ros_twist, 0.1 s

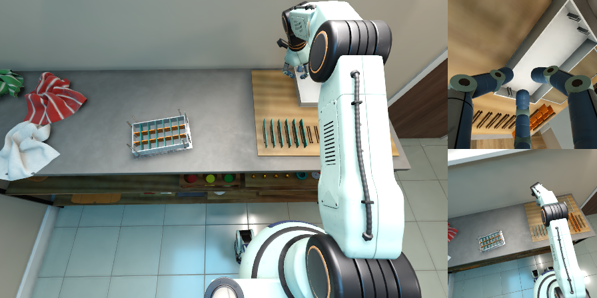R 676 -110 113, 6 -34 -94, 11 -93 35, 26, tips 0 -21 146, 18 10 146, -18 11 146. Base. Camera 31 209 739, 43 -1 -90, -1 -100 0

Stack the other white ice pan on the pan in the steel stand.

twist: {linear: {x: 0.032, y: -0.075, z: -0.087}, angular: {x: -0.03, y: -0.17, z: -0.46}}
gripper: {position: 0.025}
thumb: {thumb_x: 0.000, thumb_y: 0.000, thumb_z: 0.000}
index: {index_x: 0.000, index_y: 0.000, index_z: 0.000}
middle: {middle_x: 0.000, middle_y: 0.000, middle_z: 0.000}
cmd_vel: {linear: {x: 0.000, y: 0.000}, angular: {z: 0.00}}
